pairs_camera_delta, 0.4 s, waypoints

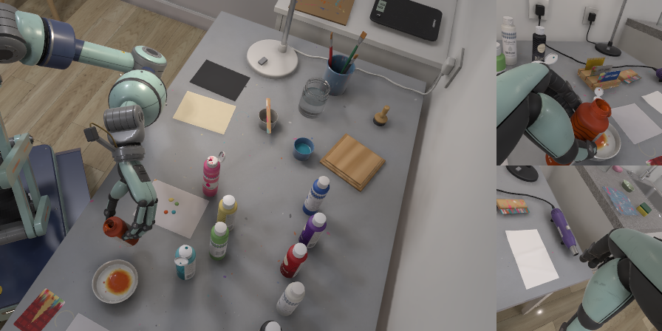R -536 210 613, -11 54 84, 35 81 -47, 96, tips 15 -12 123, 21 106 124, 4 106 125, -13 107 122. L -261 126 877, -45 87 20, -82 -50 29, 35, tips 16 -20 124, 21 -70 125, 4 -70 125, -12 -65 121. Camera 1722, 11 -54 -83

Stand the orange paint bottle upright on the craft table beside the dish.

R: position x=+0 y=+0 z=+0 rotation rx=-0.1 ry=+0.0 rz=+0.0 | L: position x=-10 y=-9 z=+29 rotation rx=-10.5 ry=-10.5 rz=+0.9 grip=-15 thumb thumb_x=+1 thumb_y=-17 thumb_z=-4 index index_x=+0 index_y=+11 index_z=-3 middle middle_x=+0 middle_y=+4 middle_z=-2 ring ring_x=+0 ring_y=+2 ring_z=+0
